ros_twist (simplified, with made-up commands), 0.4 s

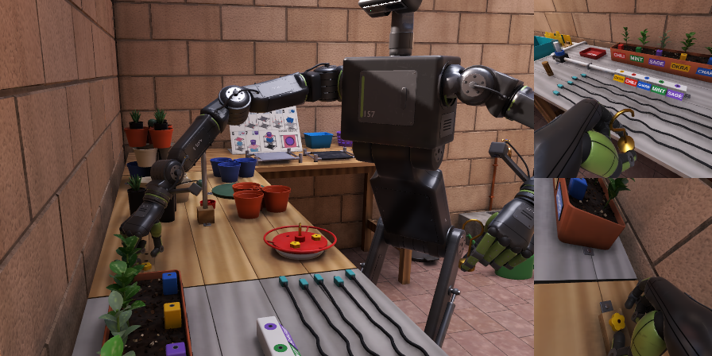R 683 -316 32, 4 1 -100, 98 17 4, 22, tips 17 21 107, 17 72 108, 6 44 74, -10 41 66, -21 39 59. L 481 341 142, 9 -55 -83, -99 -16 0, 10, tips 16 -29 124, 15 -63 125, 7 -45 63, -10 -43 56, -22 -42 51. Base. Camera 1281 528 469, -76 -61 -23, -62 78 0

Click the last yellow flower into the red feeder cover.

right_twist: {linear: {x: -0.001, y: -0.003, z: -0.040}, angular: {x: 0.00, y: 0.00, z: 0.00}}
right_gripper: {position: 0.023}
right_thumb: {thumb_x: 0.000, thumb_y: 0.000, thumb_z: 0.000}
right_index: {index_x: 0.000, index_y: 0.000, index_z: 0.000}
right_middle: {middle_x: 0.000, middle_y: 0.000, middle_z: 0.000}
right_ring: {ring_x: 0.000, ring_y: 0.000, ring_z: 0.000}
right_little: {little_x: 0.000, little_y: 0.000, little_z: 0.000}
left_twist: {linear: {x: 0.000, y: 0.000, z: 0.000}, angular: {x: 0.00, y: 0.00, z: 0.00}}
left_gripper: {position: 0.000}
left_thumb: {thumb_x: 0.000, thumb_y: 0.000, thumb_z: 0.000}
left_index: {index_x: 0.000, index_y: 0.000, index_z: 0.000}
left_middle: {middle_x: 0.000, middle_y: 0.000, middle_z: 0.000}
left_ring: {ring_x: 0.000, ring_y: 0.000, ring_z: 0.000}
left_little: {little_x: 0.000, little_y: 0.000, little_z: 0.000}
cmd_vel: {linear: {x: 0.000, y: 0.000}, angular: {z: 0.000}}
